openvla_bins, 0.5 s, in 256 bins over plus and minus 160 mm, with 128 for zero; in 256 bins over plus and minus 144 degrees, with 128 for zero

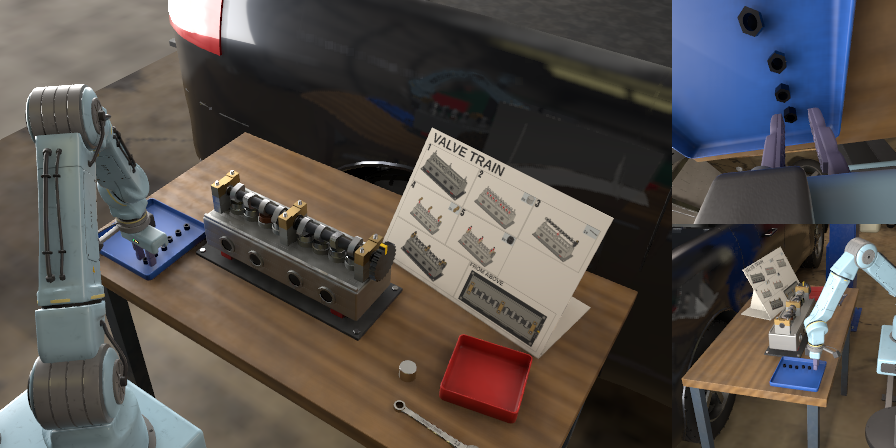R -427 68 1488, 1 76 64, 82 37 -44, 25. Base. Camera 1030, 0 -77 -64

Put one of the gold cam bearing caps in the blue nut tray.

148 68 90 128 128 128 89 128 128 128
